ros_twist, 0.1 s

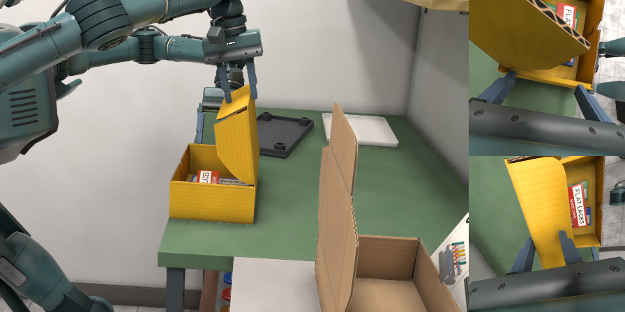R 511 82 1023, 22 2 -98, -97 -5 -22, 41. L 465 216 882, 3 -52 -85, -100 -5 0, 100. Base. Camera 632 -1109 1293, -10 94 -32, 99 12 5

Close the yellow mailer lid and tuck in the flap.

right_twist: {linear: {x: 0.000, y: 0.000, z: 0.000}, angular: {x: 0.00, y: 0.00, z: 0.00}}
right_gripper: {position: 0.040}
left_twist: {linear: {x: 0.000, y: 0.000, z: 0.000}, angular: {x: 0.00, y: 0.00, z: 0.00}}
left_gripper: {position: 0.100}
cmd_vel: {linear: {x: 0.000, y: 0.000}, angular: {z: 0.00}}
